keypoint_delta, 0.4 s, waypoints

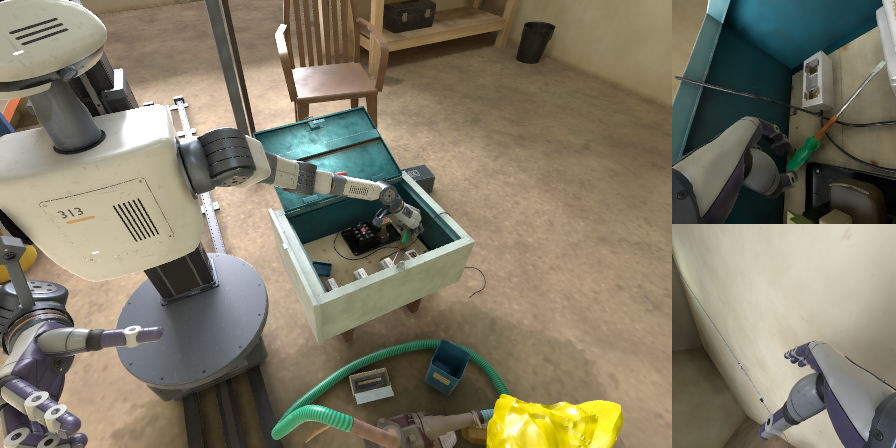R -218 330 126, 100 -1 -7, -7 -41 -91, 96, tips 15 -12 123, 21 106 124, 4 106 125, -13 107 122, -28 104 102. L 251 970 908, 9 94 31, -89 -6 45, 31, tips 15 -24 124, 23 -70 125, 7 -70 125, -10 -40 66, -22 -39 59. Base. Camera 1200, -2 71 70, 100 2 0

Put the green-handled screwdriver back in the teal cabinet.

R500500500 L504520505499501501499501501t500500500i500499500m500500500r500500500l500500500 B500500500
